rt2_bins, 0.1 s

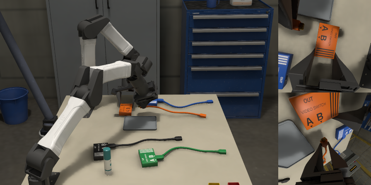R 329 256 47, 34 45 -82, -9 89 45, 21. L 245 310 15, 1 -43 -90, -100 -7 3, 55. Camera 502 -1209 756, -12 91 -40, 99 12 -2

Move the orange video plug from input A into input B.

0 125 131 121 126 130 130 219 129 128 128 128 128 130 103
